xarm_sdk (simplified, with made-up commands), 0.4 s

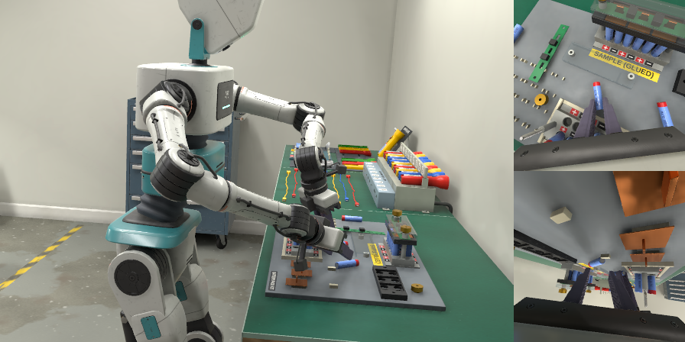R 482 -141 57, 38 79 -48, -90 44 0, 44. L 456 16 29, 29 22 -93, 60 -80 0, 17. Base. Camera 495 -1704 554, -14 97 -19, 99 16 5
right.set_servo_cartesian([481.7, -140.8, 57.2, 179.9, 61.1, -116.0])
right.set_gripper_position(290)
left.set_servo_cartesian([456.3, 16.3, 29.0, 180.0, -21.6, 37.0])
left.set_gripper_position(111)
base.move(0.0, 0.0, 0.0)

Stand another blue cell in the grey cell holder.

right.set_servo_cartesian([481.8, -140.7, 57.3, 179.9, 61.1, -115.9])
left.set_servo_cartesian([451.9, 13.2, 63.4, 177.7, -6.2, 40.5])
left.set_gripper_position(0)
